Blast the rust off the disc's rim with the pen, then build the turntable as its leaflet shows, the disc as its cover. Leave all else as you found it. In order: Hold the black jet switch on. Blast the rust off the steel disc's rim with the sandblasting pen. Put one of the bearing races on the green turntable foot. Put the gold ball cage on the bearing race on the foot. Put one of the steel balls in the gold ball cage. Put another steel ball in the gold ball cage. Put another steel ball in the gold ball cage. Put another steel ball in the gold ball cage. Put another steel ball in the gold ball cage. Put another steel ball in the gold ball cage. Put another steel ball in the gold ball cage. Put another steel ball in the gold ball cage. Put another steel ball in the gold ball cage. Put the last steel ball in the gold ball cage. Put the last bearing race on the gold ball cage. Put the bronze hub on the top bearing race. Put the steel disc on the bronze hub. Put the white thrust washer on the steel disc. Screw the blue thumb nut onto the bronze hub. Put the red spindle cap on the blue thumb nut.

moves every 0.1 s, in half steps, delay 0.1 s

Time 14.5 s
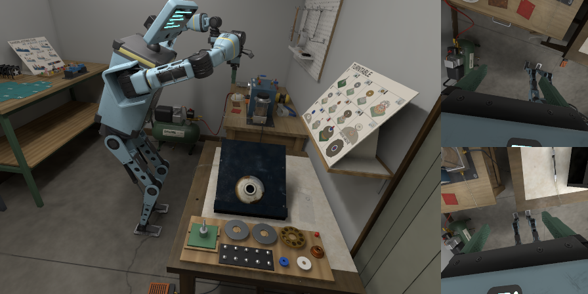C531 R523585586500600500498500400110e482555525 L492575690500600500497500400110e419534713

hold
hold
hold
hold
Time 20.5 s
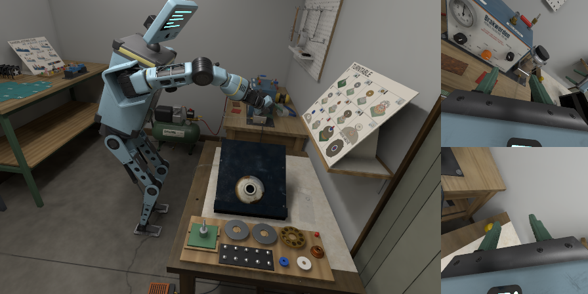C531 R591624566583549526555421473060e484562520 L524618683591538484501460408062e410637709

R479570439514540534500e506522480 L514518499494496485500
R470584433515546538500e508540463 L516522496496496482496
R453596425517554543500e506552449 L518524496495496479500
R436602414516562550500e503562444 L519528495492494475497
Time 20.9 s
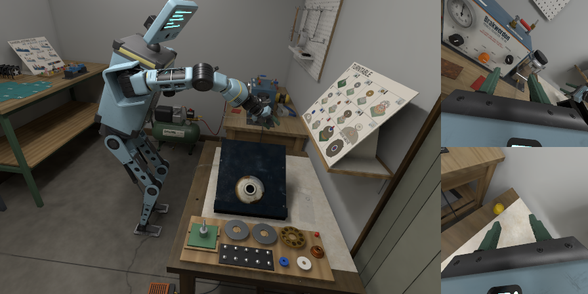C531 R586640553574567509560440448060e485567516 L527622682595526486498457410058e408643702

R420602414514566550500e499568445 L522530497490494476500
R410596417510568549500e495566454 L526532496490494476497
R404582426507564548500e497548470 L532534495493494479500
R403568439504560544500e495530481 L537536493496496482500
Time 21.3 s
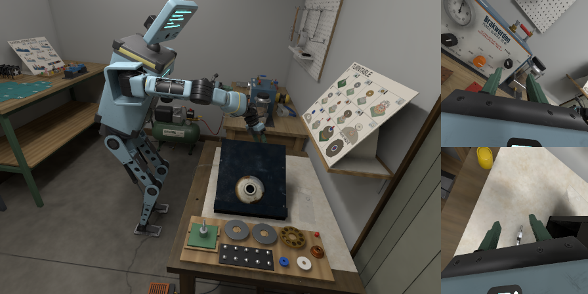C531 R568661535543589487544467417060e485580504 L533628682599508489494451413052e406652692

R411552453499552539500e496522491 L540530497497496488500
R421540463498542533500e499516494 L536526497
R438526474498532525500 L526516498500500498500
R456516480498524517500 L516510498
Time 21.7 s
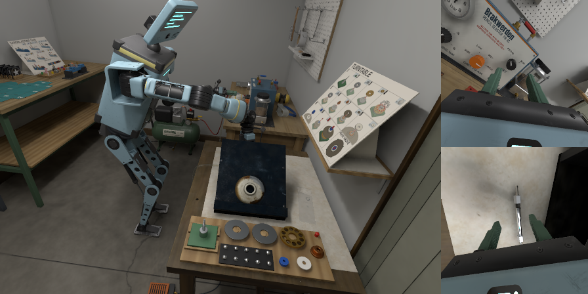C531 R550671526511597478519476405060e484586501 L541635681600500491492450414052e411655686

R475508491498512511500
R491502498499504504500
L500500500
hold
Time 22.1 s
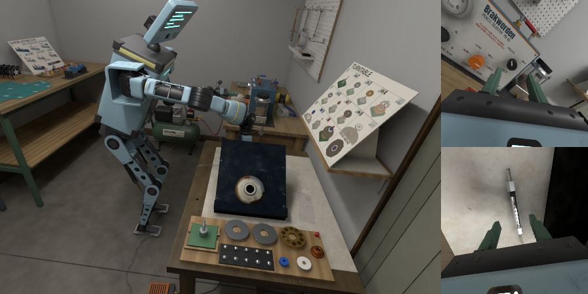C531 R545673524503597476513476404060e484587500 L542635681600500491492450414052e412655686

hold
hold
hold
hold
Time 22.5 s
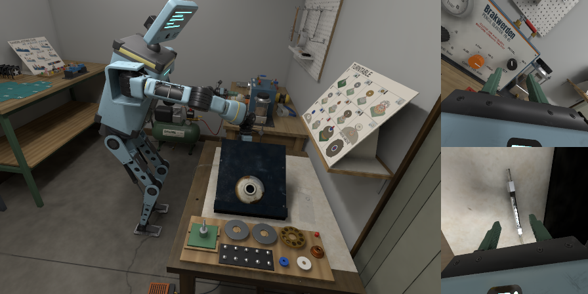C531 R545673524503597476513476404060e484587500 L542635681600500491492450414052e412655686

hold
hold
hold
hold
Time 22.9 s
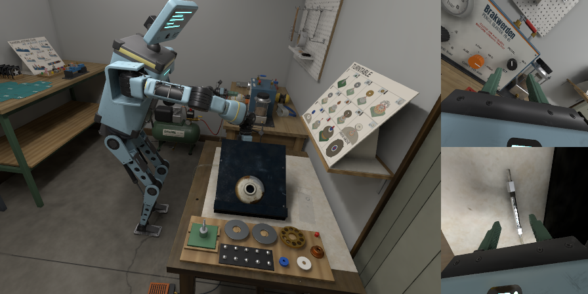C531 R546673524503597476513476404060e484587500 L542635681600500491492450414052e412655686

hold
hold
hold
hold
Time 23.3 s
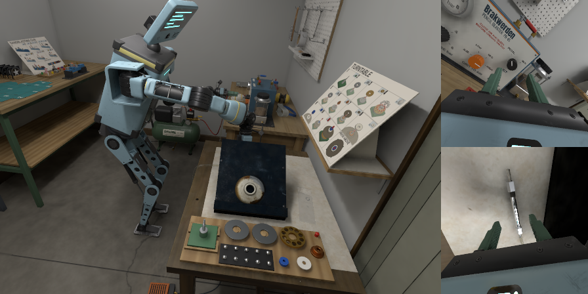C531 R546673524503597476513476404060e484587500 L542635681600500491492450414052e412655686

hold
hold
hold
hold
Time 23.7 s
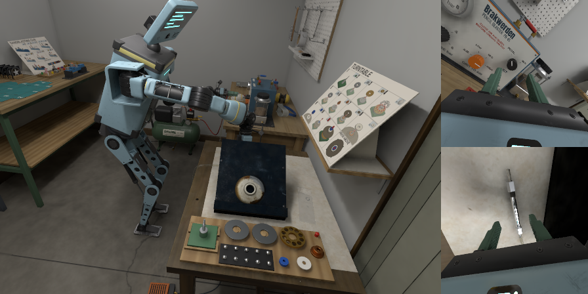C531 R546673524503597476513476404060e484587500 L542635681600500491492450414052e412655686

hold
hold
hold
hold
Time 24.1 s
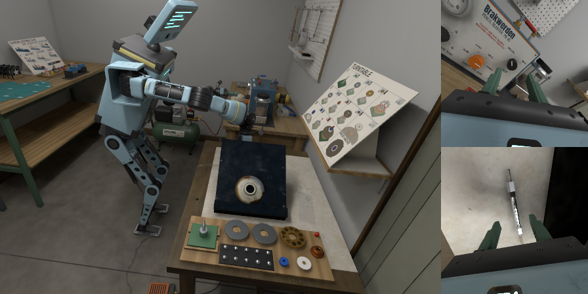C531 R546673524503597476513476404060e484587500 L542635681600500491492450414052e412655686

hold
hold
hold
hold
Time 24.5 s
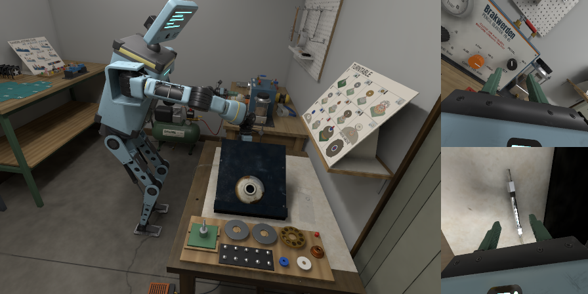C531 R546673524503597476513476404060e484587500 L542635681600500491492450414052e412655686

hold
hold
hold
hold
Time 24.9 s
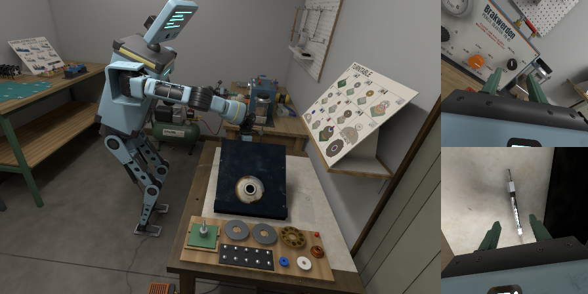C531 R546673524503597476513476404060e484587500 L542635681600500491492450414052e412655686

hold
hold
hold
hold
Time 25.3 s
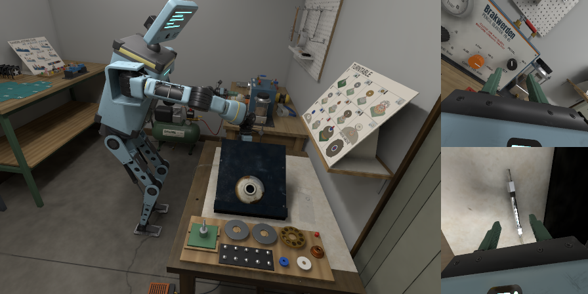C531 R546673524503597476513476404060e484587500 L542635681600500491492450414052e412655686

hold
hold
hold
hold
